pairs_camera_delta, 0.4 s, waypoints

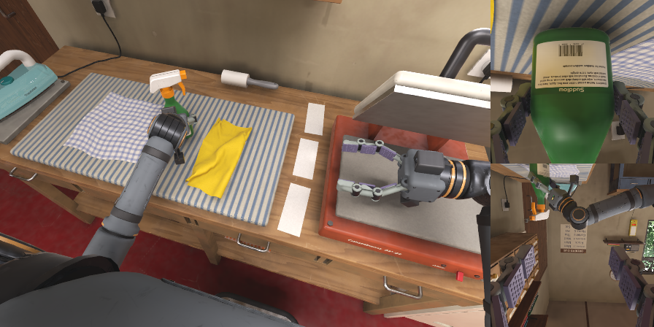R 190 3 464, -93 -15 33, -31 79 -53, 80. L -205 -128 740, -18 -27 95, -97 20 -13, 80. Camera 1439, 0 -56 -83

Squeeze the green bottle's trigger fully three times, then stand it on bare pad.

R: position x=+1 y=+0 z=+0 rotation rx=+0.4 ry=-0.3 rz=-0.1 | L: position x=+0 y=+4 z=+5 rotation rx=+0.1 ry=+0.0 rz=+0.0 grip=-27
